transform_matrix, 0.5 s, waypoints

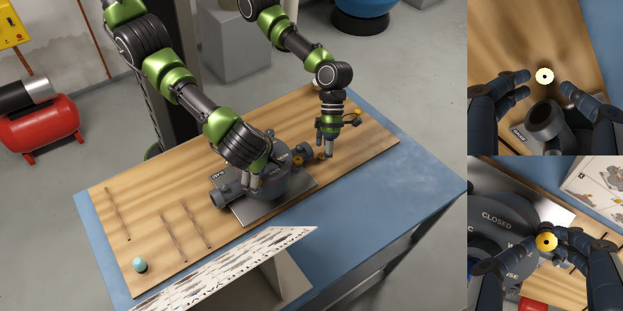R 649 -63 153, 0 0 -100, 55 -83 0, 18, tips 0 -18 145, 12 17 147, -12 16 146. L 614 203 62, 0 0 -100, 83 -55 0, 36, tips 0 27 145, 12 -26 146, -12 -26 147. Base. Camera 1060 -338 903, -54 28 -79, 52 86 -5
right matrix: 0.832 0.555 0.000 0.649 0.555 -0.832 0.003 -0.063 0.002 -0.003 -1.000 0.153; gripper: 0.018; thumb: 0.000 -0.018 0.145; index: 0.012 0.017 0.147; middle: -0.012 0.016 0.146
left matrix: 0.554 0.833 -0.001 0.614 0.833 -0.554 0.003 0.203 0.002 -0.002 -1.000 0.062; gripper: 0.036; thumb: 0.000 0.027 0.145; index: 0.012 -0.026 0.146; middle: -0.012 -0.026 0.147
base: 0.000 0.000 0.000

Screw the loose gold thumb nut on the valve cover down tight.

right matrix: 0.996 0.091 -0.002 0.650 0.091 -0.996 -0.001 -0.063 -0.002 0.001 -1.000 0.153; gripper: 0.001; thumb: 0.000 0.008 0.132; index: 0.012 -0.004 0.138; middle: -0.012 -0.005 0.137
left matrix: 0.554 0.833 -0.001 0.614 0.833 -0.554 0.002 0.204 0.001 -0.002 -1.000 0.062; middle: -0.012 -0.025 0.147
